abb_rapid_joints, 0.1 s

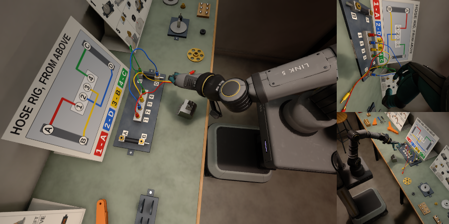R joints -34 11 -23 118 -78 42 59, 510 -54 1009, 3 -70 -71, 100 -4 9, 16, tips 14 19 90, 14 60 91, 5 36 62. Torso joints 532. Base. Camera 538 267 1476, 2 -38 -92, -100 -9 1
MoveAbsJ [-33.9,10.9,-23.2,117.5,-77.6,42.3,58.6], vmax, fine, tool0;
g_MoveTo 15.9;
Set_thumb [14.0,19.5,90.5];
Set_index [13.9,59.7,91.4];
Set_middle [5.4,36.3,62.3];
Set_torso [532.3];
Set_base [0.0,0.0,0.0];

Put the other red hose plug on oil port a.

MoveAbsJ [-27.2,12.4,-27.1,117.8,-71.4,38.8,59.1], vmax, fine, tool0;
g_MoveTo 16.3;
Set_thumb [14.0,19.2,90.7];
Set_index [13.7,59.7,91.7];
